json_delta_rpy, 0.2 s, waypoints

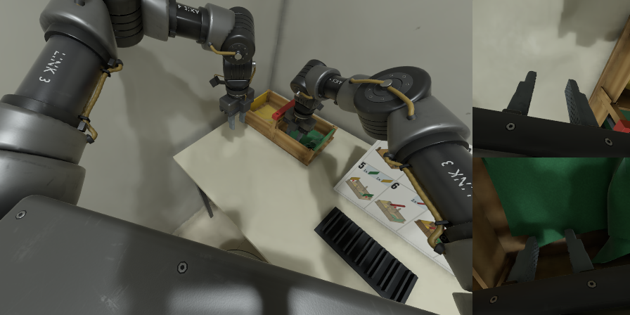R 659 -86 37, -1 0 -100, -53 -85 0, 36. L 571 134 150, 1 0 -100, 86 -52 0, 40. Head 15 55. Camera 120 18 594, 56 15 -82, 26 -97 0

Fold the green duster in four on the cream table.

{"right": {"position": {"x": 0.0, "y": 0.1, "z": -10.0}, "rotation": {"roll": 0.0, "pitch": -0.1, "yaw": -0.5}}, "left": {"position": {"x": 0.1, "y": -0.7, "z": 0.8}}}
